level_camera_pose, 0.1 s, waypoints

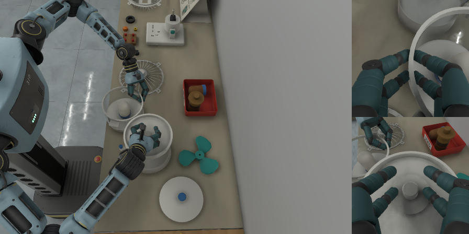R -48 875 423, 18 56 81, 98 0 -22, 37, tips 19 -27 131, 19 27 131, -19 27 131, -19 -27 131. L -96 994 647, 30 71 -64, -88 -5 -46, 0, tips 18 9 129, 19 -4 129, -19 -6 130, -19 7 129. Base. Camera 1100, 6 87 49, 100 -7 0
R488719356518556581598500478037t500500500i500500500m500500500r500500500 L476748412530571436412495454000t500500500i500500500m500500500r500500500 B500500500

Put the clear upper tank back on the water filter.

R486707344518556581598500478037t500501500i500500499m500501501r500499501 L476745412523571434412485454000t501470479i500540460m500543457r500461466
